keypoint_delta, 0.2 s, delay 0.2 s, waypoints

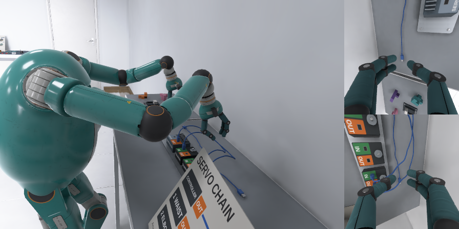R 197 384 860, 36 92 12, 88 -38 27, 23, tips 0 -21 146, 12 19 147, -12 19 146. L 64 394 1285, 35 93 13, -89 37 -27, 22, tips 0 20 145, 12 -19 147, -12 -19 147. Base. Camera 582, 2 34 94, 100 -5 0

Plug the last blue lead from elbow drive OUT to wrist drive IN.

R500501501495502498503498500t500500500i500500500m500501500 L501500500495503499503499501t500499500i500500500m500499500 B545558500
